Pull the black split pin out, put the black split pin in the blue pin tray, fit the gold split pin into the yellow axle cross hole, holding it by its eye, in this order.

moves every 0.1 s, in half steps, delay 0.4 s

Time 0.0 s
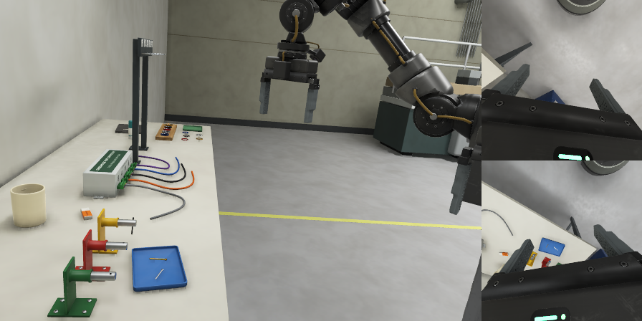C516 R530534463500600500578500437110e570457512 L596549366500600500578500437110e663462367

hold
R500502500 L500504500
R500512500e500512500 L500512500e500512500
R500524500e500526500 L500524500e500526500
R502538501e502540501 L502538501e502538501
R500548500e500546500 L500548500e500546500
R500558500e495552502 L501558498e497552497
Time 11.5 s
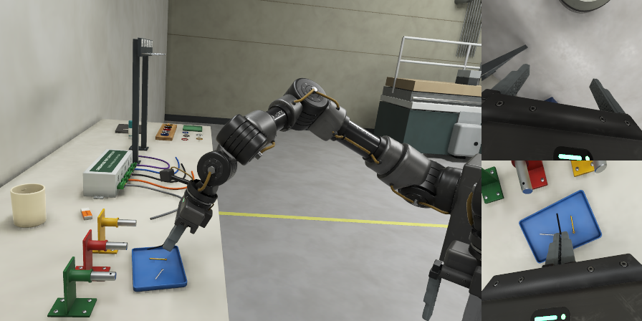C516 R470609436455589498493499600002e542528481 L596594366500600500578500437110e663507367

hold
R500512500
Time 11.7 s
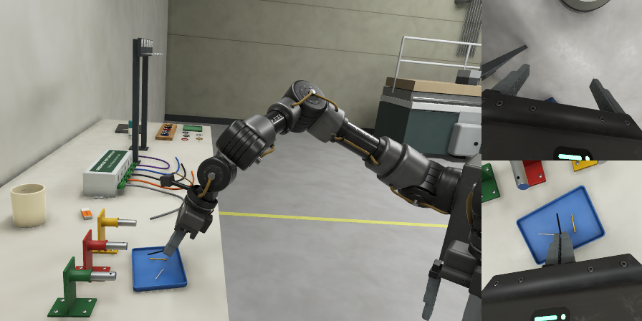C516 R471611436455589498494499600002e541529481 L596594366500600500578500437110e663507367

R500524500501500503500
R500530500
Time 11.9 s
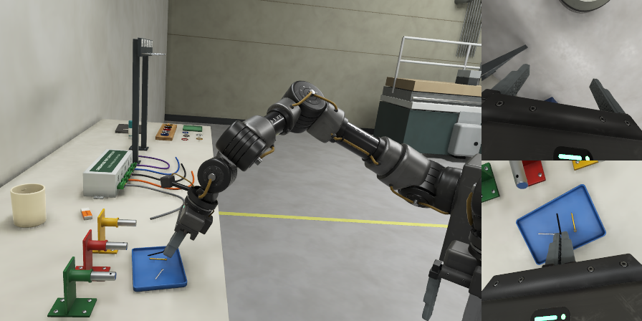C516 R471611436455589498494500600002e541529481 L596594366500600500578500437110e663507367

R500524500
R500516500
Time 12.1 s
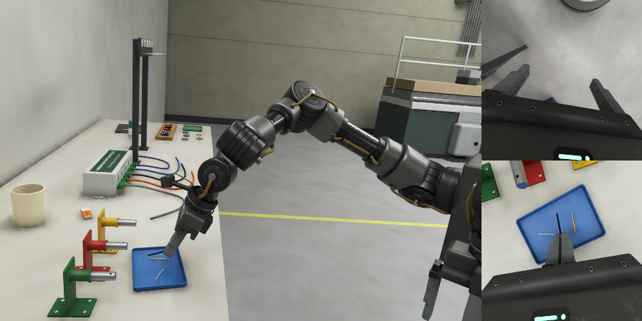C516 R471611436455589498494500600002e541529481 L596594366500600500578500437110e663507367

R502510501500500500513
R503506499
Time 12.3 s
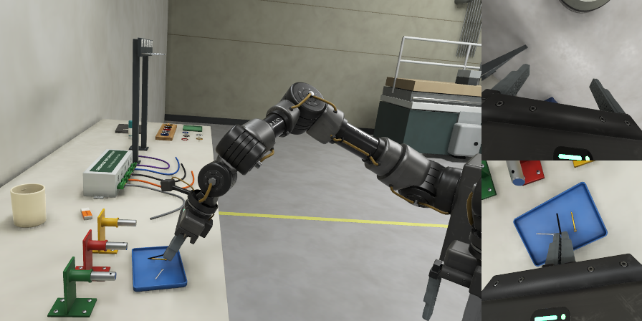C516 R471614436454589498494499600002e540530481 L596594366500600500578500437110e663507367

hold
hold
